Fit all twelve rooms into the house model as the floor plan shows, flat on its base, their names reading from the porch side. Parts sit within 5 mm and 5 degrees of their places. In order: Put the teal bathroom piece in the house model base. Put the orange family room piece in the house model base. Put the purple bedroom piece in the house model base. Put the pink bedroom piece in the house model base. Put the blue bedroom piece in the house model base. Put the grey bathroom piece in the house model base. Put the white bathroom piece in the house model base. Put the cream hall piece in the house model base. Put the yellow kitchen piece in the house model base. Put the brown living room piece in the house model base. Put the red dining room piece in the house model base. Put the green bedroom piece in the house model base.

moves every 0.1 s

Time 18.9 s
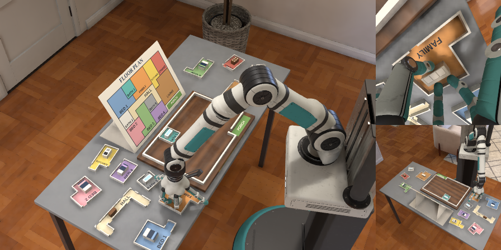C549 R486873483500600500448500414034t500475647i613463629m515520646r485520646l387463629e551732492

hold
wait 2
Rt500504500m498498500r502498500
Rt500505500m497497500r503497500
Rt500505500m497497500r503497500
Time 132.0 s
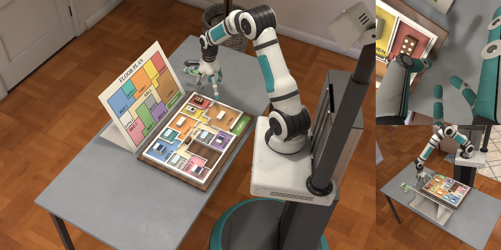C549 R521859633500600499584500554047t500469646i612464631m518525647r481526647l388464630e557728565

R506500552501533500500i501499498
R502499553501534500500
R499499553501534500500i502499498
R496499552501534500500i504499496
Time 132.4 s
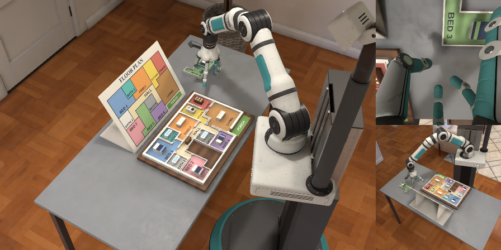C549 R522859657500600500600500506047t500469646i610464632m518525647r481526647l388463630e557740577

R494499549501533500500i504499496
R493499546501531500500
R493499541501528500500
R493498534501523500500
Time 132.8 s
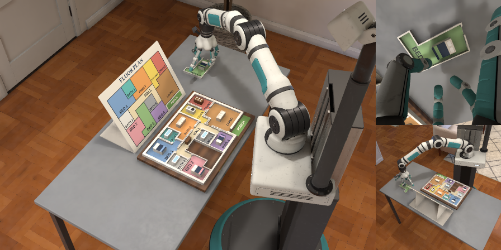C549 R519859676500600499592499462047t500469646i611464631m518525647r481526647l388463630e555758588

R494498524501517500500
R497498512501509501500
R499499504501504501500
hold
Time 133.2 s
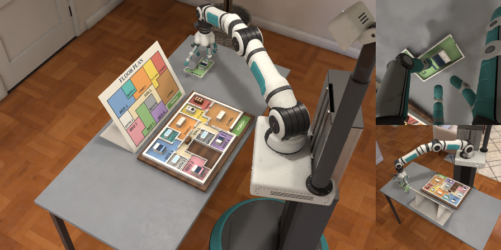C549 R517859682500600500587500450047t500469646i610464631m518525647r481526647l388463630e555767591

hold
hold
R501504499
R501510499
R501516499
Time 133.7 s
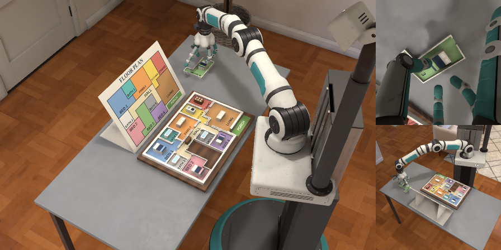C549 R517861682500600500587500450047t500469646i610464631m518525647r481526647l388463630e554769591

R500518500
R500519499
R501517498
R501512499
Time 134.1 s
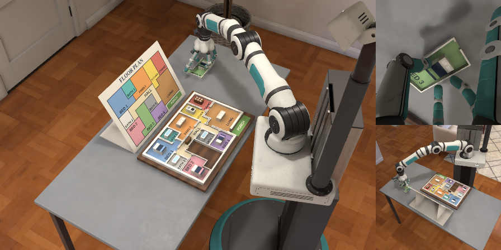C549 R517869682500600500587500450047t500469646i610464631m518525647r481526647l388463630e554773592

R501509499
R501505499
R501502499
hold
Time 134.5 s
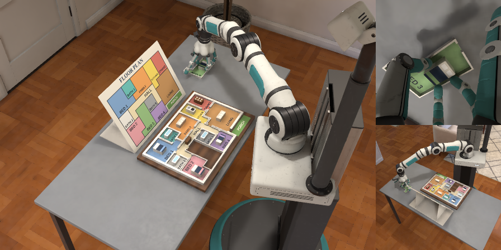C549 R517873682500600500587500450047t500469646i610464631m518525647r481526647l388463630e554775593

hold
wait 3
R501498498
hold
hold
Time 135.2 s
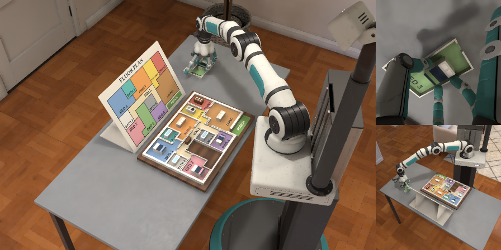C549 R517873682500600500587500450047t500469646i610464631m518525647r481526647l388463630e554775593

hold
Rt500503500i502499498m498497500r502497500
Rt500505500m497496500r503496500
Rr503496500
Rt500505500m497496500r503496500
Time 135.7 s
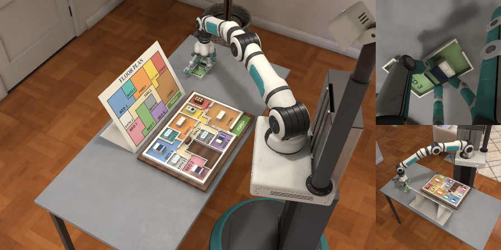C549 R517873682500600500587500450039t500472647i611464631m516522647r483523647l388463630e554775593

Rt500505500m497496500r503496500
Rt500499500m497496500r503495500
Rt500502499m499498499r502498499
Rt500507497i500500499m497495497r503495497l503501502
Rt500512495i497501503m496494496r504494496l506502505
Ri494502505m496493496r504493496l506502505
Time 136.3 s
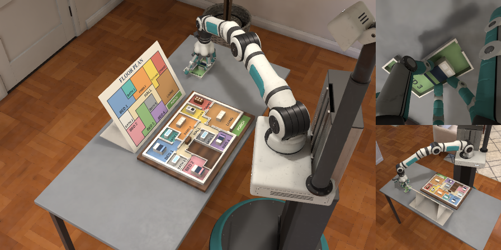C549 R517873682500600500587500450034t500474647i610464632m514520647r486520647l389464631e554775593

R501496499t500511495i494502505r504492496l506502505
R501492499i494502504m497492496l506502505
R501485498500499500500i495502504m497492497l506502504
R500479496i496502503l506502504
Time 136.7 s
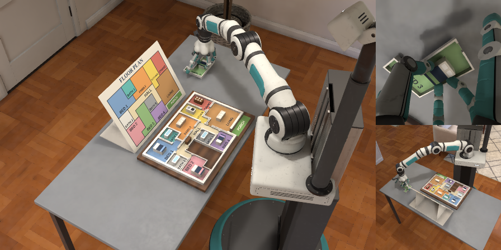C549 R518870681500600500587500450033t500474647i602467639m514520646r486520646l397467637e554773592

R500474489500497500500i495502503l506502504
R500472477500493500500i498501501r503492497l507502504
R500475464500489500500i498500501l507502504
R500481454500486500500i496501502l507502504
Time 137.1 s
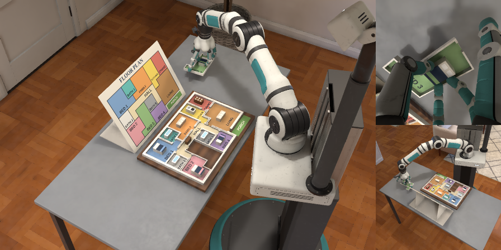C549 R517860672500600500591500459033t500474647i598468641m514520646r486520647l405469642e555756586

R500486447500483499500l506502503
R499491441499481499500
R499495437499480499500i496501502m498492496r502492496
R500498436499480500500
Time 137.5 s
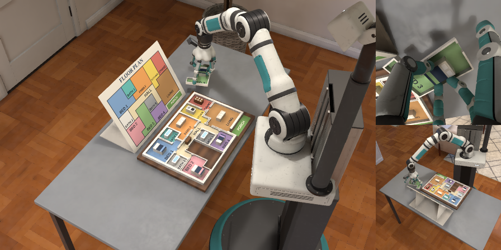C549 R516856651501600501598500482033t500474647i594469643m514520646r486520647l410471645e555736573

R500498435499480500500
R500499435499480499500i497501501m498492497
R499499435499479499500
R499499436498479500500
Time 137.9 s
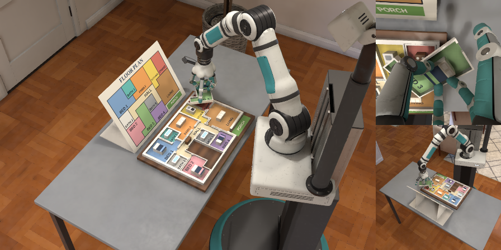C549 R516856620501600501599499517033t500474647i590471645m514519646r486520646l411471645e556723558

R500498436498480500500
R500498436499480500500
R499499436499480500500
R499499436498480500500
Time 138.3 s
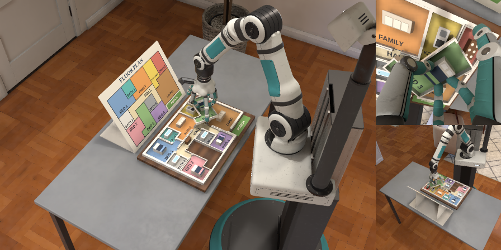C549 R515856592501600500589499546033t500474647i589471645m514519646r486520646l411471645e558715544

R499499436498480500500
R500499436499480500500
R500500437499480500500m499492497r501491497
R499501439498480500500
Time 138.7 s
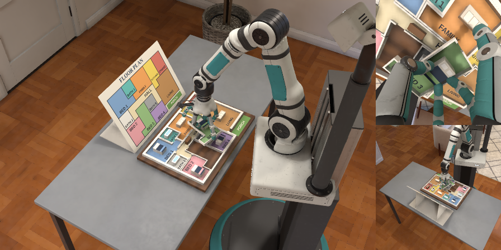C549 R514856564502600500570499571033t500474647i589471645m514519646r486519646l411471645e560710531

R499504444498482499500
R499508455499486500500
R499510468499490500500
R500510483498495500500
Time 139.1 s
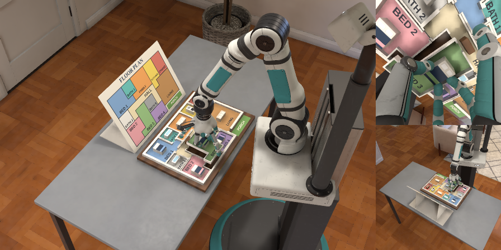C549 R514859545502600500554498584033t500474647i589471645m514519646r486519646l411471645e559709524

R500509493498498500500
hold
Rt500512495m500491497
hold
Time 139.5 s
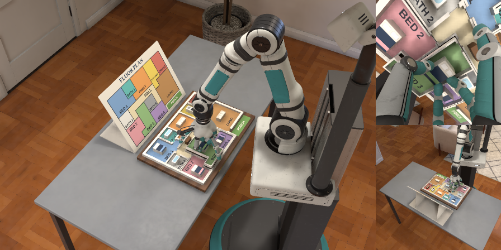C549 R514862542503600499551500586033t500474647i589471645m514519646r486519646l411471645e557710524

hold
hold
hold
R500500502
hold
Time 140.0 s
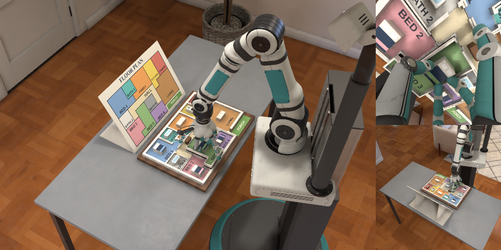C549 R513862542503600499551500586033t500474647i589471645m514519646r486519646l411471645e557710524

R501500501
hold
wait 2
R501500501499500501500
R501502501498501503500
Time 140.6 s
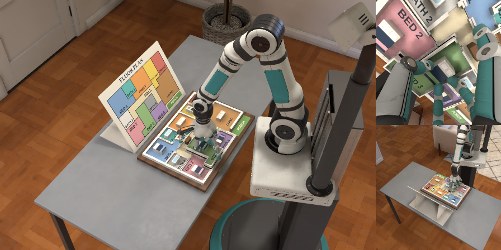C549 R513862542502600498551500586033t500474647i589471645m514519646r486519646l411471645e556710525

R502503501m500492498r500492497
R502504501
R501504500
R500504500
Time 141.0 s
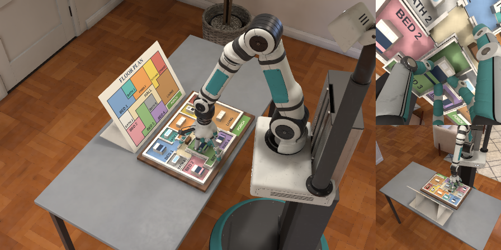C549 R514864542500600497552503586033t500474647i589471645m514519647r486519646l411471645e555711526

R501504501
R501504501
R501504500
R501504500
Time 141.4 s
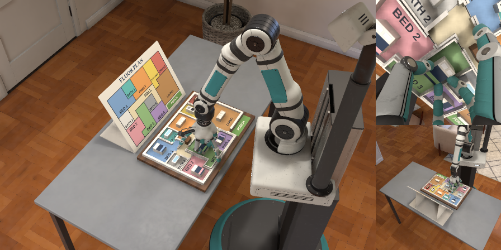C549 R514866542500600497552502586033t500474647i589471645m514519647r486519646l411471645e553712527

R501505500
R501505501
R501503501
R501499500
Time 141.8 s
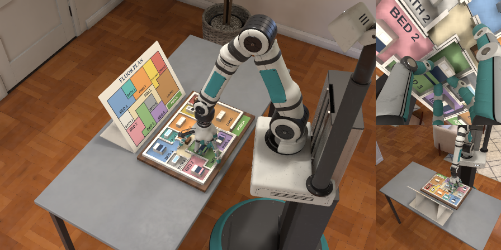C549 R514868542500600497552503586033t500474647i589471645m514519646r486519646l411471645e551712528

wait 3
Rt500513494r499492498
hold
Rt500508497m500495499r500495499
R501499501t500501500m500499500r500499500
Rt500499500m500501500r500500499
Rm501501500r499501500
R501499500t500500499r499501499
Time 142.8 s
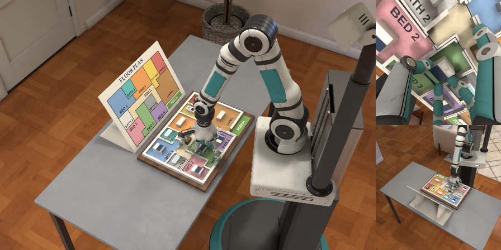C549 R514868543500600497552502586036t500472647i589471645m515520647r485521647l411471645e552712528

Rt500499500m502501500
R501498500t500496500m503503500r497503500
R501495500t500493499i511497494m505506499r496505500l490497494
R501490500t500495499i513496492r496505500l484495491
R501484501t500498499i513496492m502504500
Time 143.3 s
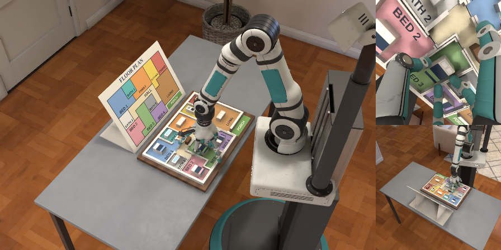C549 R514865542500600497552502586047t500466647i597469641m519525646r482524646l403468641e554711527

R501479501i512496492l489496492
R501478500t500501500i509497494l491497492
R500475500i508497494l492498493
R500467500i505498495
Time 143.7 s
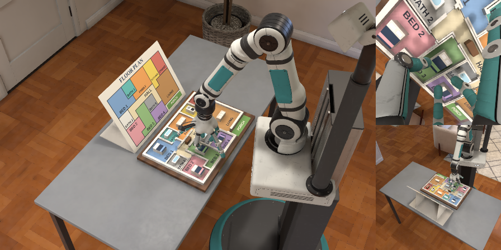C549 R514857542500600497552503586050t500467646i608465633m519527647r481526646l392465633e564707522

R501460501l497499498
R501459501
R501462500500500500500i504499496
R500469500i504499496
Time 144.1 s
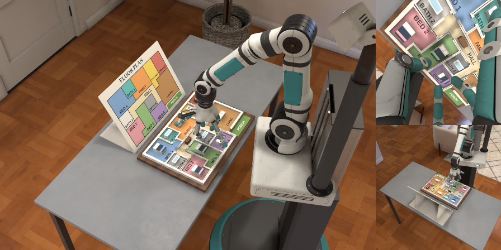C549 R514839542500600497552503586050t500467646i609464633m519527647r481526646l387463629e580704515

R500479501
R500489501
R500495501
hold
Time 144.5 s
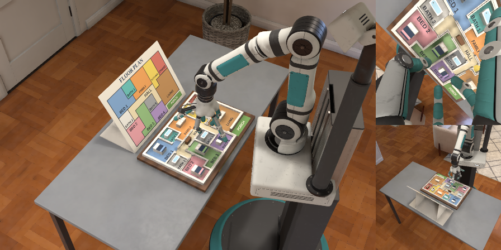C549 R514833542500600497552503586050t500467646i609464632m519527647r481526646l387463629e584704513

hold
hold
hold
hold
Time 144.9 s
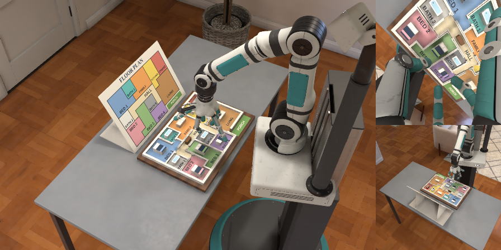C549 R514833542500600497552502586050t500467646i609464632m519527647r481526646l387463629e584704513

hold
hold
hold
hold
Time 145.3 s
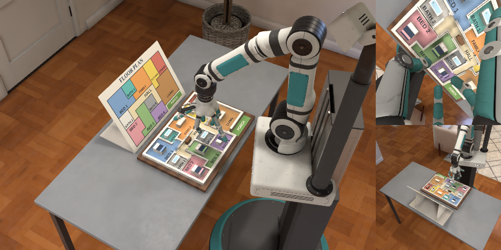C549 R514833542500600497552502586050t500467646i609464632m519527647r481526646l387463629e584704513

done
